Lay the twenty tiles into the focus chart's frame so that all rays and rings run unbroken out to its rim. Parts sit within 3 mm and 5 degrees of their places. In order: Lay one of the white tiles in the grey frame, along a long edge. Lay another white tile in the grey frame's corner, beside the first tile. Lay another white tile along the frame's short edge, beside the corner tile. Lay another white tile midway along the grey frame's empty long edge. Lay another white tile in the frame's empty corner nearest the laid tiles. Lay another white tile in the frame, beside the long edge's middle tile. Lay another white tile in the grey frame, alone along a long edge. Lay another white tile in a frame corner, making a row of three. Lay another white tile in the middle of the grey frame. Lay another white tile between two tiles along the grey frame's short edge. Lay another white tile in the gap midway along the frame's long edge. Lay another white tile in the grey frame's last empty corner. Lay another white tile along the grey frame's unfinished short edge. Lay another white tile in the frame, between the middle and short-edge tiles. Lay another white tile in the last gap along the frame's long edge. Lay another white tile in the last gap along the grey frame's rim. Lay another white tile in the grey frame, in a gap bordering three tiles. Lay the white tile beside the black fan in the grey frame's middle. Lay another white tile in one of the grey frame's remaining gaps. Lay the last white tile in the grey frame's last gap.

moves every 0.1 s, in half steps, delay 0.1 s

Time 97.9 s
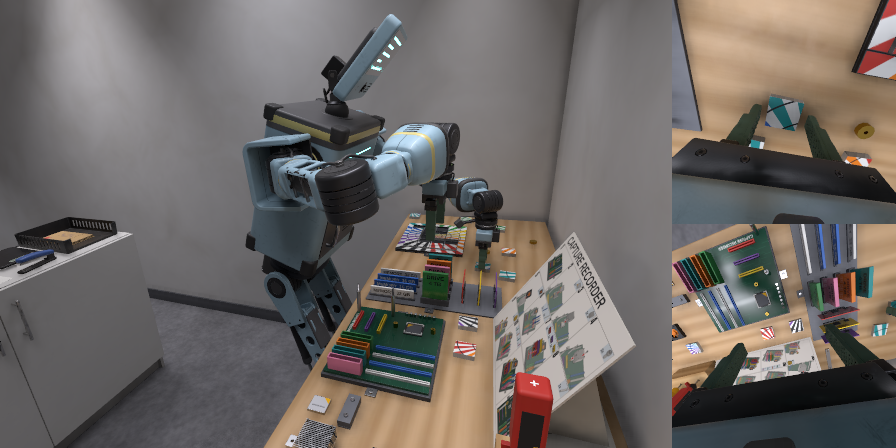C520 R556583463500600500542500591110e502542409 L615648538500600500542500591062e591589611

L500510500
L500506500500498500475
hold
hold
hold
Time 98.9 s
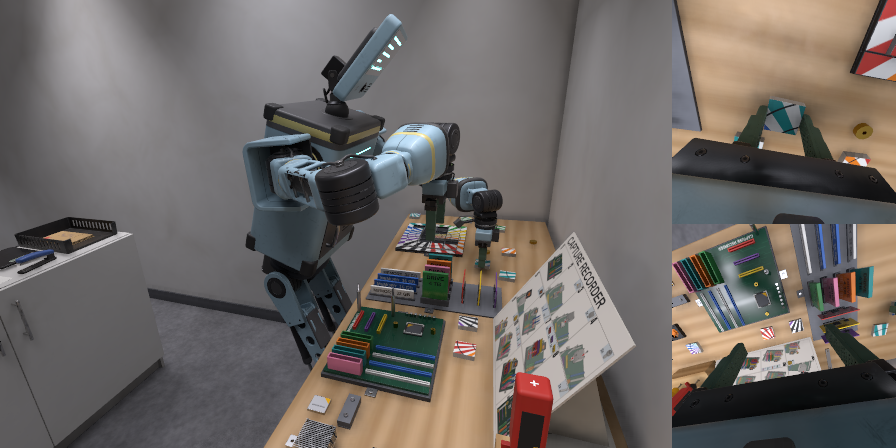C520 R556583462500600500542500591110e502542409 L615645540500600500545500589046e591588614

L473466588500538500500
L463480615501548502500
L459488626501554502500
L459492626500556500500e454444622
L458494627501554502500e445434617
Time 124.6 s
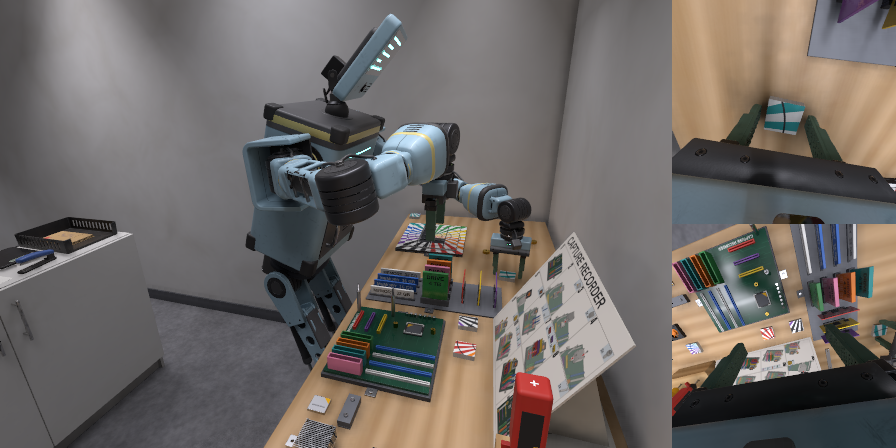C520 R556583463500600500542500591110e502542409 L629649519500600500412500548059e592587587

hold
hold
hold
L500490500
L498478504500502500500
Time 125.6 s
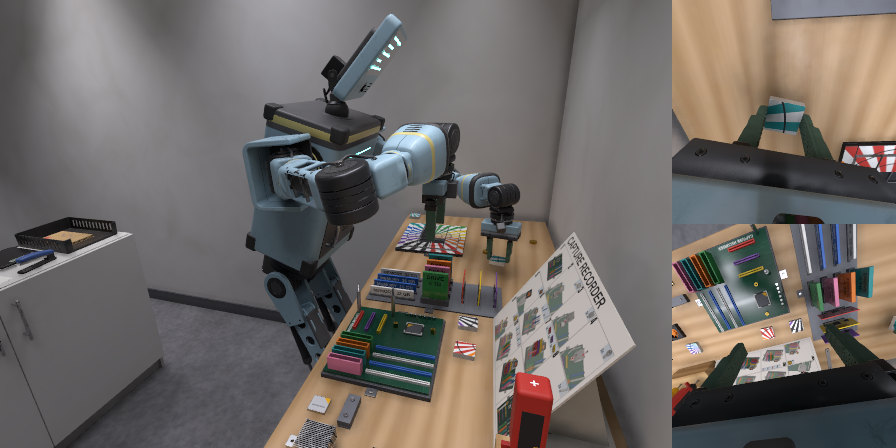C520 R556583463500600500542500591110e502542409 L624640534501600500422501563046e594585601

L461492627501546502500
L461494627501546502500
L464496627501546502500
L464498627500546503500
L462500626500546503500e445442615
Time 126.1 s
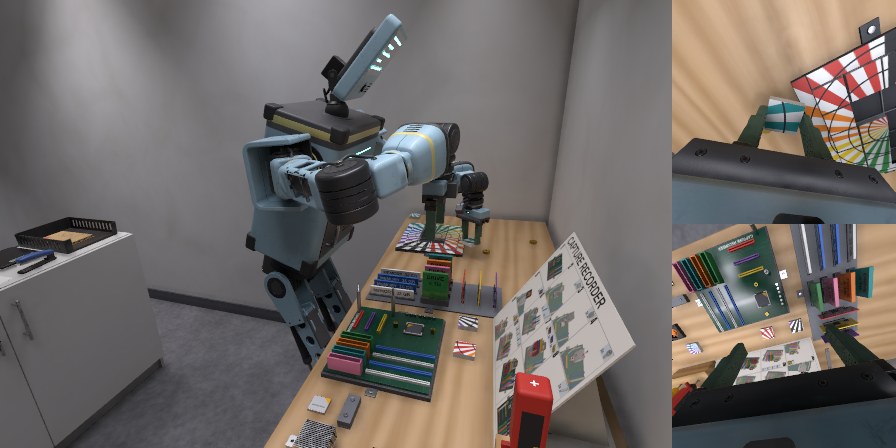C520 R556583463500600500542500591110e502542409 L614638569501600500457500590046e587580637

L462502626500546500500e439432604
L462504626501546502500
L462506626501546502500
L462508626500546500500
L464510625500546500500
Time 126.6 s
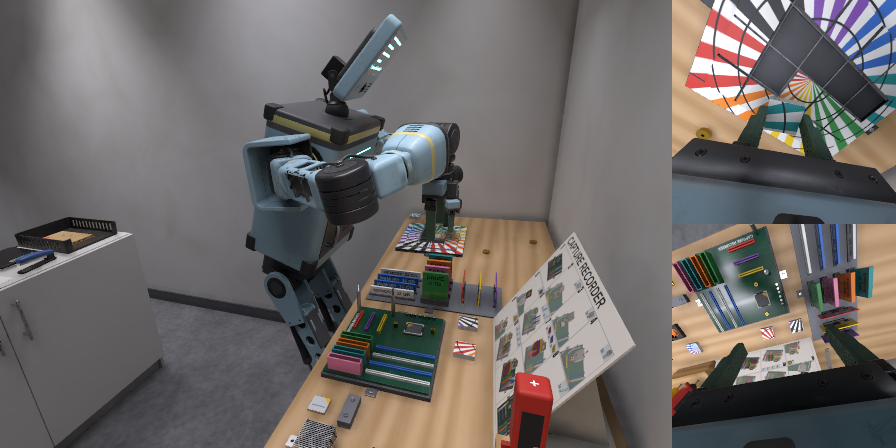C520 R556583463500600500542500591110e502542409 L603639604500600500500500600046e569561665

L464512622500544500500
L470516601500536500500
L478516576500528500500
L486514548501518502500
L493510526503510500500
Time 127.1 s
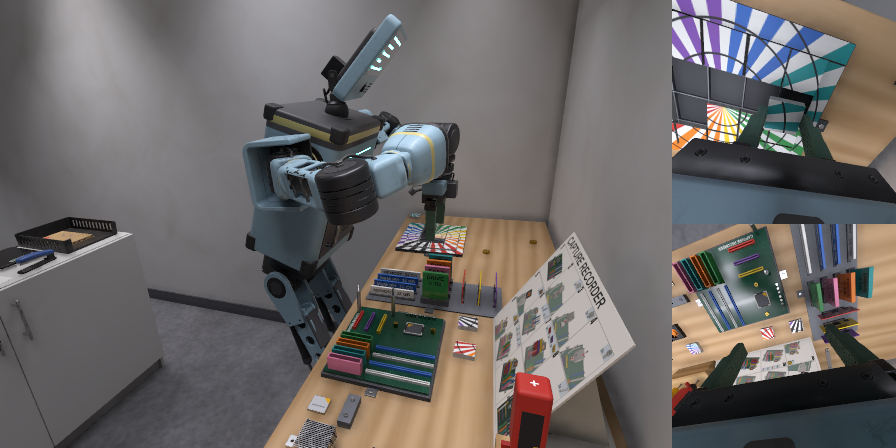C520 R556583463500600500542500591110e502542409 L595643632500600499534500594046e553541675

L498506510
hold
L500500500
hold
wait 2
L502508499498500501500
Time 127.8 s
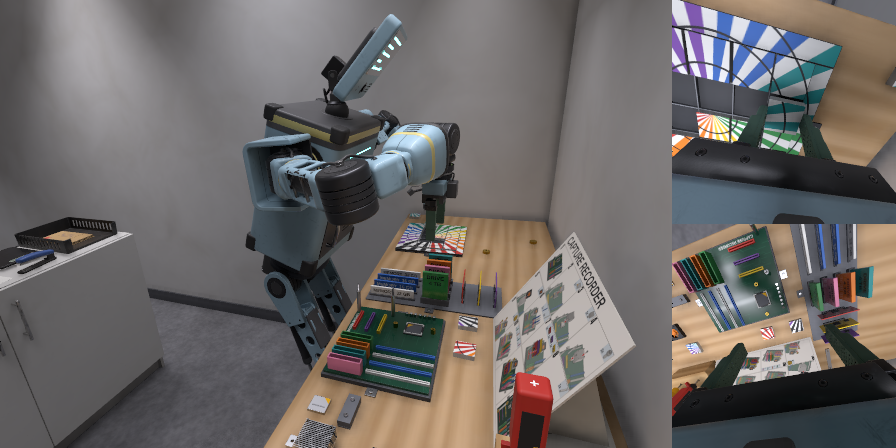C520 R556583463500600500542500591110e502542409 L594644634500600501536499593046e552540676

L500516497
L499518498
L500514500
L501510502
L500506500500500500510
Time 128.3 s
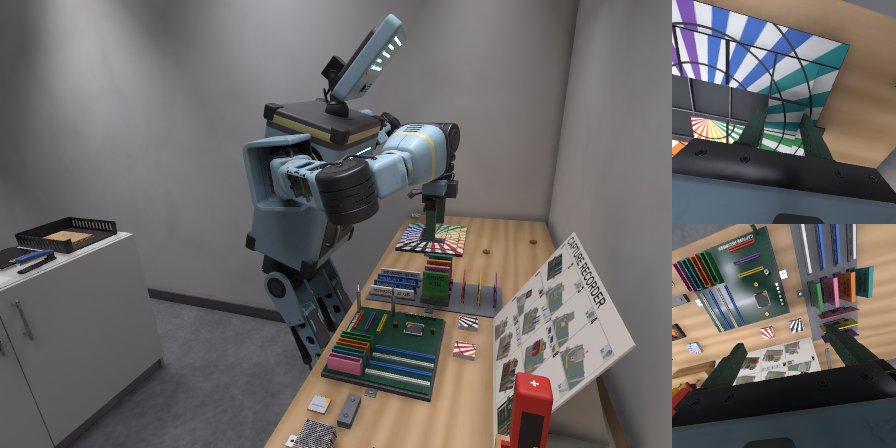C520 R556583463500600500542500591110e502542409 L594647634500600500536500593046e553542675

L500502500500500500508
hold
hold
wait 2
L500490500
L500478506500494500508
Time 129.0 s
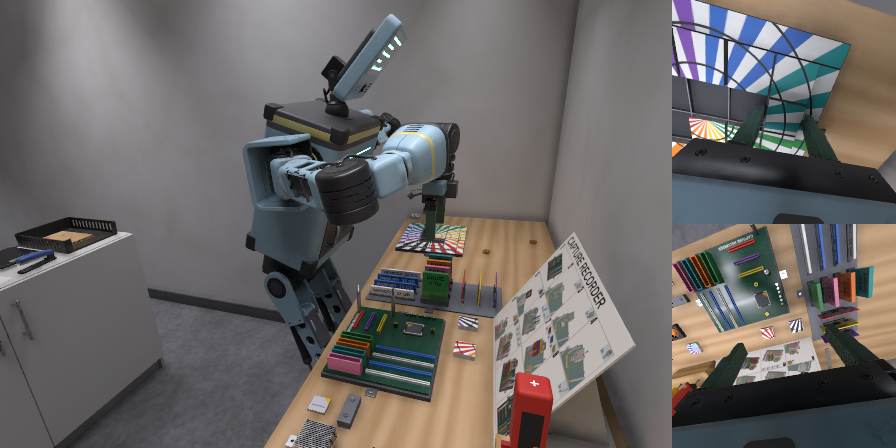C520 R556583463500600500542500591110e502542409 L594648634500600500536500593054e553542675

L496474527500474500500
L491476552500450500500e468464509
L488484573500428500500e461462509
L487490587500412500500e461462507
L484496592500408500500e469466503
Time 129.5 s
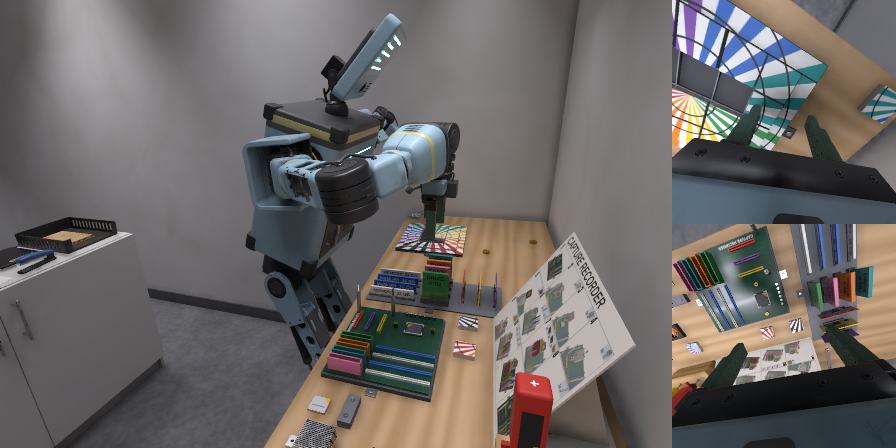C520 R556583463500600500542500591110e502542409 L593642644500600500502500600062e547535677

L484498592500406500500e471472503
L485504594500406500500e476482502
L487508590500410500500
L489510574500424500500
L491510557500442500500
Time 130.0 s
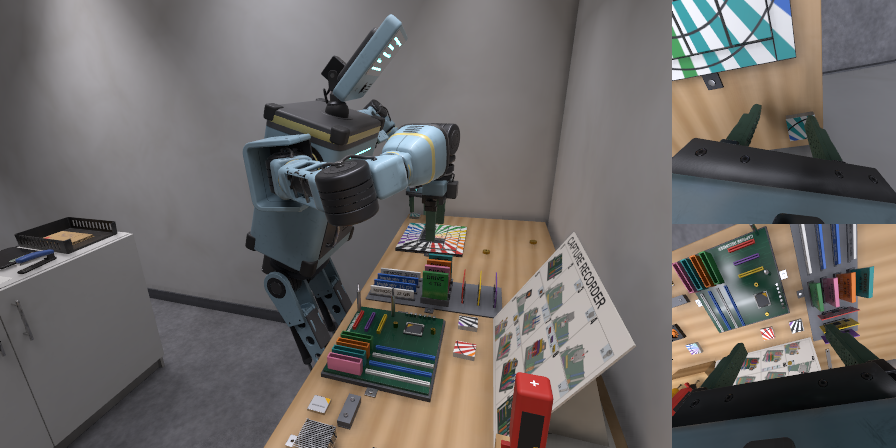C520 R556583463500600500542500591110e502542409 L588642672500600500418500558062e539528677

L494512536500464500500
L497512518500482500500
hold
L500502503
hold
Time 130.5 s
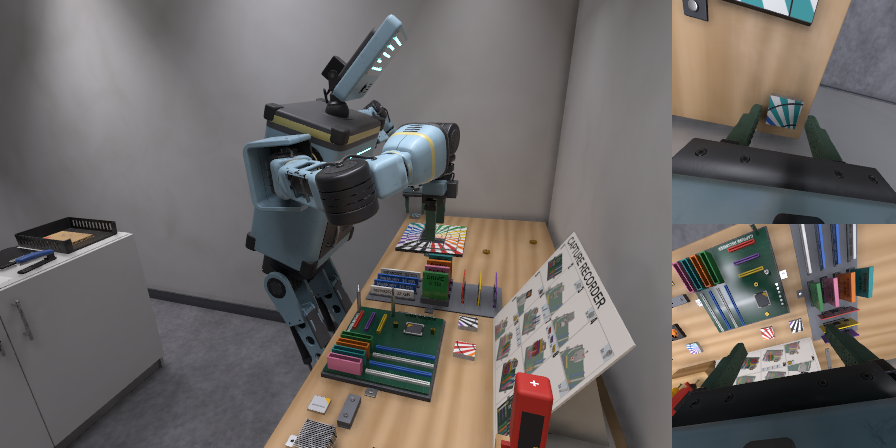C520 R556583463500600500542500591110e502542409 L587645679500600500407500536062e540529678

hold
hold
L500508497501498502500
L500514497
L500516500
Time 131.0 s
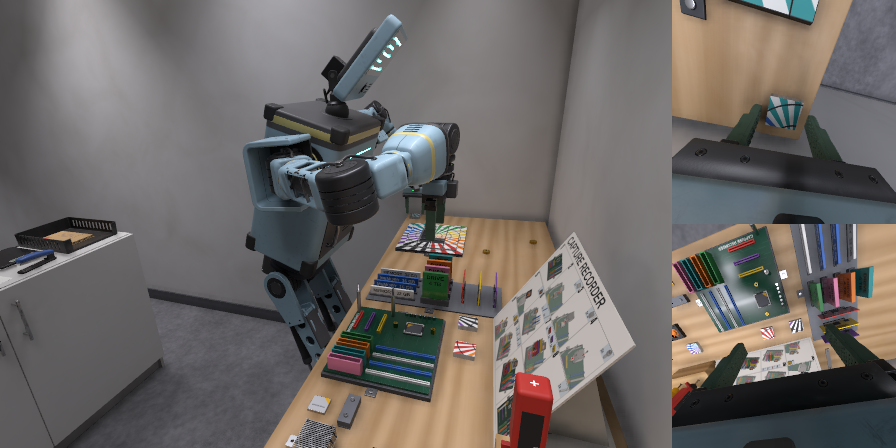C520 R556583463500600500542500591110e502542409 L587646679500600500407500536062e540529678

L500512500
L500508500
L500504500502500499475
hold
L500500500500500500500
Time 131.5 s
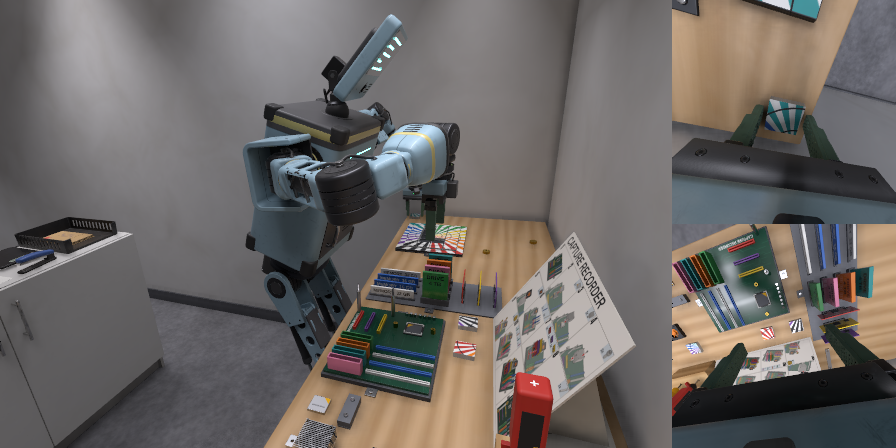C520 R556583463500600500542500591110e502542409 L587648679500600501407500536049e542531677

hold
L500498500
L500490500
L500478497500504500500
L501470486500524500500
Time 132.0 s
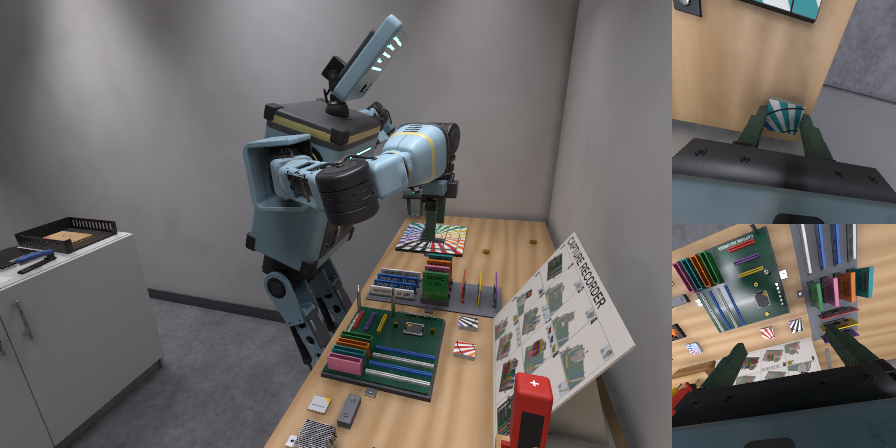C520 R556583463500600500542500591110e502542409 L587647679500600501407500536046e541530677

L502466472500546500500
L501472455500570500500
L502484443500590500500e491496502
L504492439498598501500
L504494439498598501500
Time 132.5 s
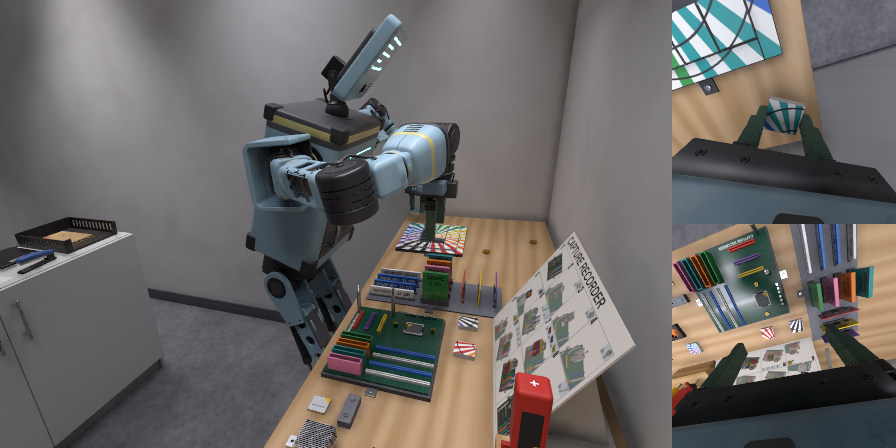C520 R556583463500600500542500591110e502542409 L588640666500600500453500588046e538527677

L502496438500598500500
L505496438500598500500
L504498439500598500500
L502500441500598500500
L502502441500600500500e520522499
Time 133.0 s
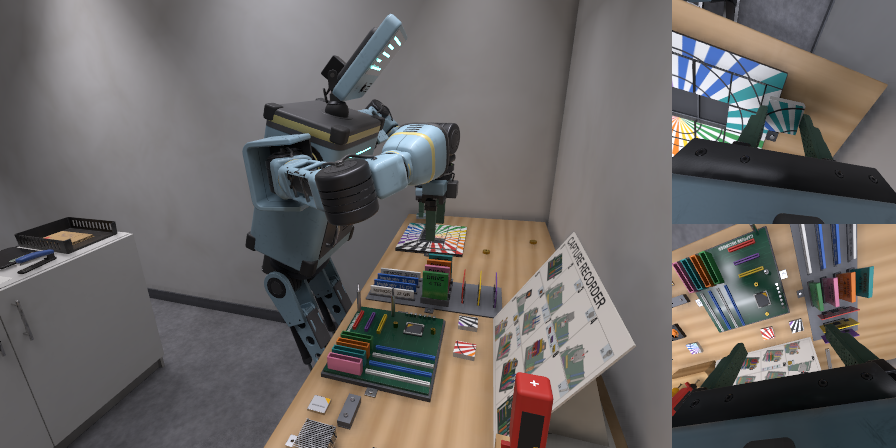C520 R556583463500600500542500591110e502542409 L589639649500600500544500590046e543529677

L504502439500600500500e520528499
L504504436500598500500
L502506438500598500500
L504506439500598500500
L504510442500596500500
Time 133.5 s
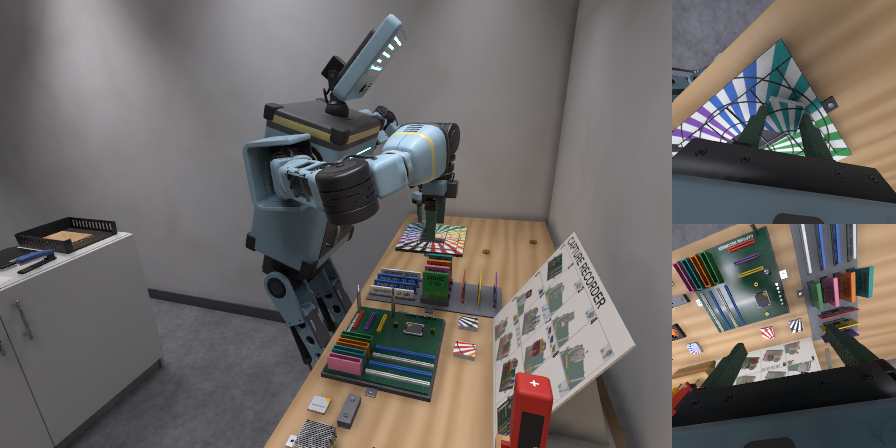C520 R556583463500600500542500591110e502542409 L590640633500600500597500525046e548535676

L503512451500580500500
L502512462500562500500
L501510476500540500500
L500508487500520500500
L500504494500508500500
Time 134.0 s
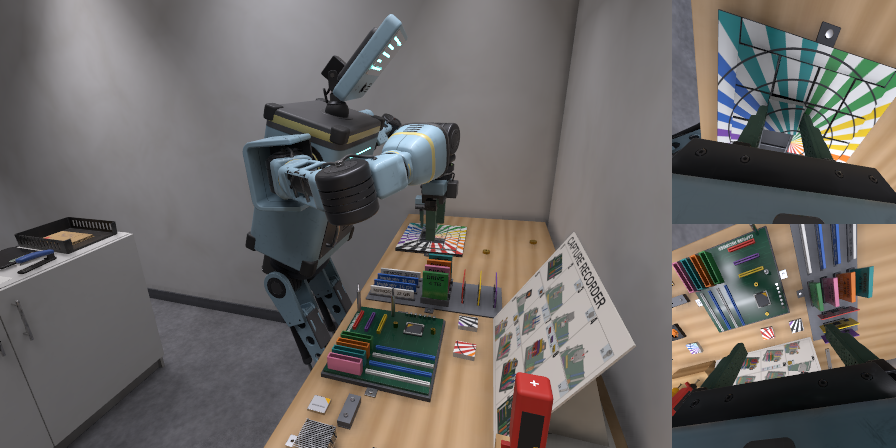C520 R556583463500600500542500591110e502542409 L590643622500600500594500465046e555544674

hold
hold
L501506502498500501500
L501510504
L500512503
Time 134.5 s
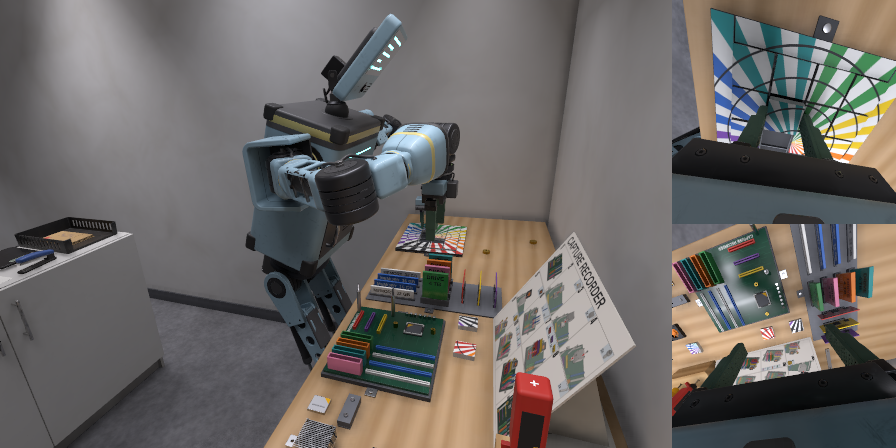C520 R556583463500600500542500591110e502542409 L591645622499600500593500464046e555545674

L500510500
L500506500
L500504500499500498510
L500502500499500498508
hold
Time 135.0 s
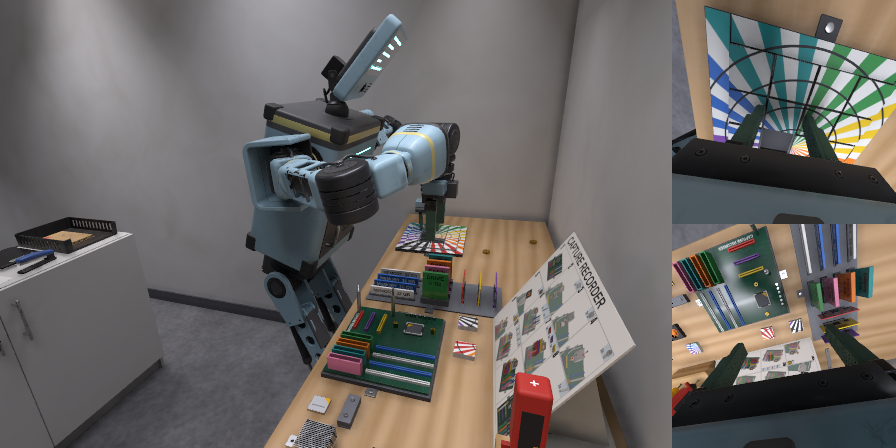C520 R556583463500600500542500591110e502542409 L591646622500600499593500464055e556546674

hold
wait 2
R498502491500504500460 L500490500
R493504477500510500460 L500478500
R490514454500520500460 L500458500
R485526432500532500469 L499444498501500502500
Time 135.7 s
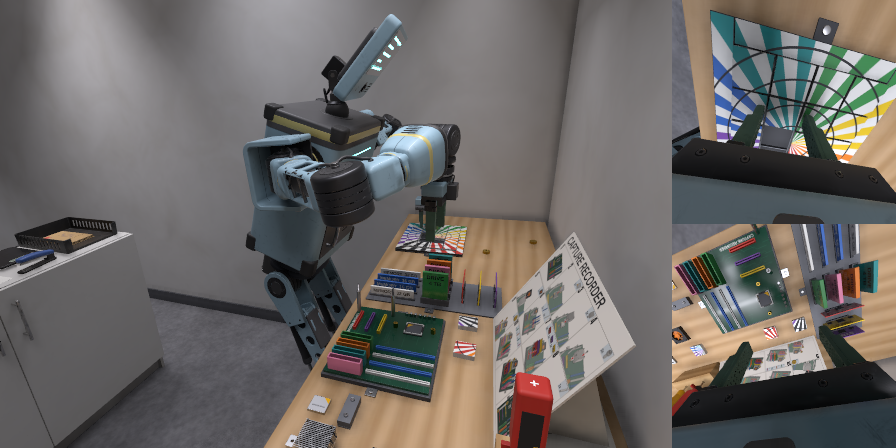C520 R555585457500600500549500587079e497543407 L591641623500600499593500464054e554542675

R479538410500542500500 L499454498
R476550397500546500500 L500474500
R475556393500548500500 L500490503
R475558393497550500500e424514488 L500496500
R475560393497550500500
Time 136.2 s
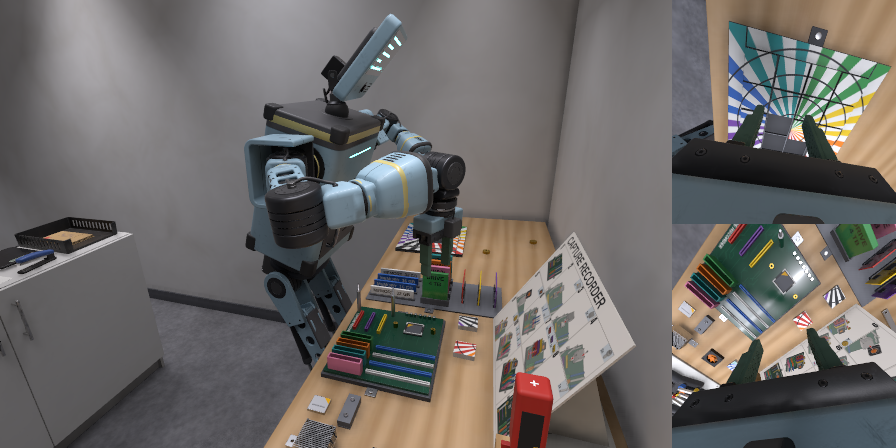C520 R549597432500600501579500561062e480549402 L590634623499600500593501464054e552538675

R476560394500548500500
R476564394500548500500
R476564394497548500500
R476564397497548500500
R476566397499546498500
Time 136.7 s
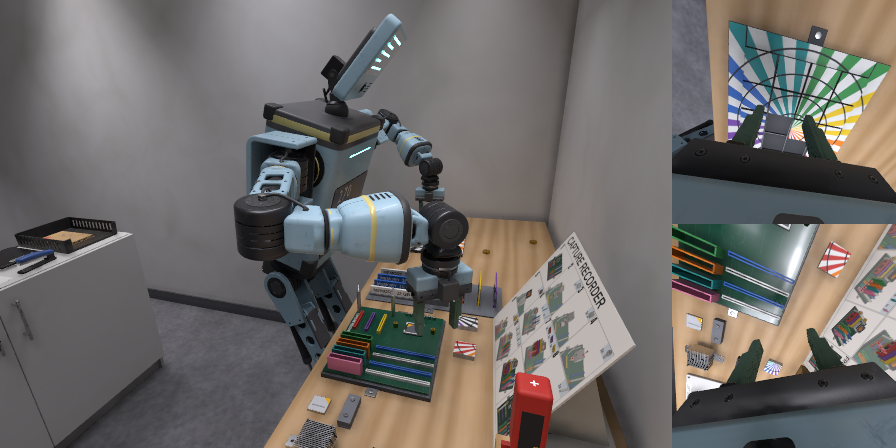C520 R542614403500600500598500519062e466553401 L590634623499600500593501464054e552538675

R478568396500546500500
R479570397498546501500
R479572400497546500500e518514500
R480570405499544498500
R484558419499536498500
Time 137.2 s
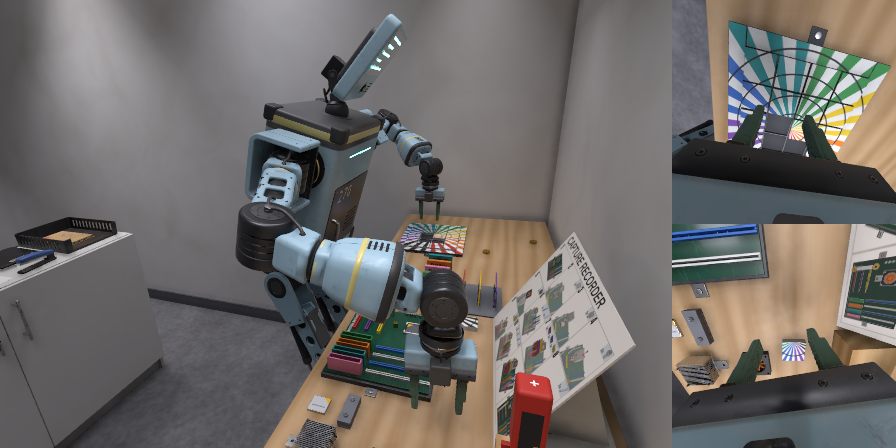C520 R535634374499600500597501474062e466558402 L590634623499600500593501464054e552538675

R488548439499528498500
R494532465499516498500
R498520486498506501500
R502510496498502501500
hold
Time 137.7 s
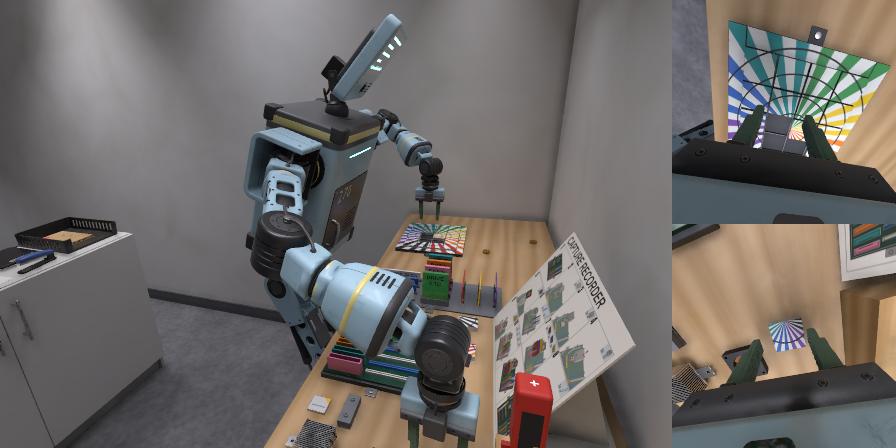C520 R533644362499600500590501457062e472563402 L590634623499600500593501464054e552538675

hold
hold
R503502497
R506504498
R504508499
R502510499
